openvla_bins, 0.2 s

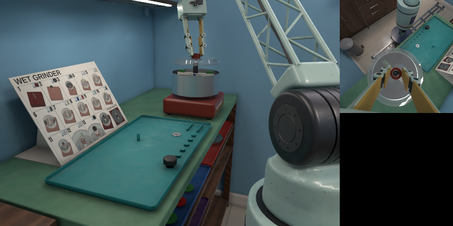R 124 -293 1254, 10 99 -3, -96 9 -27, 41. Base. Camera 408, 0 -95 -31

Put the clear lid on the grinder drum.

128 138 131 128 128 128 47 128 128 128
